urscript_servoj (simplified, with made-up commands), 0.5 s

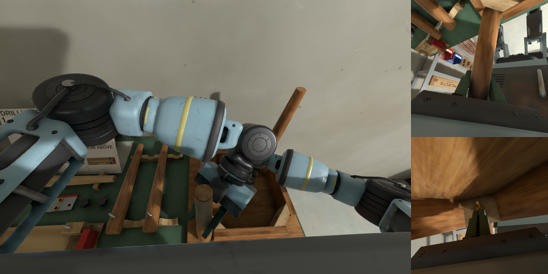R joints 69 39 -75 100 111 -74 -88, 315 -68 78, -58 58 -57, -71 -70 0, 3. L joints 116 -5 -102 97 133 -106 -123, 242 5 254, -53 53 -65, -71 -71 0, 37. Torso joints 443. Base. Camera 170 -3 613, 66 -3 -75, -5 -100 0
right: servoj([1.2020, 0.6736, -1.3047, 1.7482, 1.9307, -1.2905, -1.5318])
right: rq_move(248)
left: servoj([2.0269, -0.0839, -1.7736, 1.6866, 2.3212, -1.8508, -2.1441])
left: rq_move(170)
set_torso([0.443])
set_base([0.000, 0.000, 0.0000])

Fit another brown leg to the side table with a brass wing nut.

right: servoj([1.2017, 0.6673, -1.3059, 1.7597, 1.9234, -1.2828, -1.5156])
right: rq_move(255)
left: servoj([2.0218, -0.0798, -1.7818, 1.6951, 2.2985, -1.8327, -2.1446])
left: rq_move(193)
set_base([0.000, 0.000, 0.0003])
